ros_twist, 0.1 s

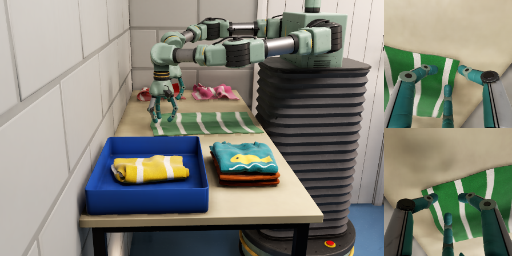R 607 -79 87, 2 0 -100, -70 71 -1, 46, tips 0 -31 147, 27 16 147, -27 16 147. L 656 180 70, 2 0 -100, 71 70 1, 46, tips 0 31 147, 27 -16 147, -27 -15 146. Base. Camera 685 1628 506, -10 -94 -31, -100 10 1

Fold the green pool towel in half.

right_twist: {linear: {x: 0.111, y: 0.007, z: -0.042}, angular: {x: 0.05, y: -0.05, z: 0.00}}
right_gripper: {position: 0.046}
right_thumb: {thumb_x: 0.000, thumb_y: 0.000, thumb_z: 0.000}
right_index: {index_x: 0.000, index_y: 0.000, index_z: 0.000}
right_middle: {middle_x: 0.000, middle_y: 0.000, middle_z: 0.000}
left_twist: {linear: {x: 0.000, y: 0.000, z: 0.000}, angular: {x: 0.00, y: 0.00, z: 0.00}}
left_gripper: {position: 0.045}
left_thumb: {thumb_x: 0.000, thumb_y: 0.000, thumb_z: 0.000}
left_index: {index_x: 0.000, index_y: 0.000, index_z: 0.000}
left_middle: {middle_x: 0.000, middle_y: 0.000, middle_z: 0.000}
cmd_vel: {linear: {x: 0.000, y: 0.000}, angular: {z: 0.00}}
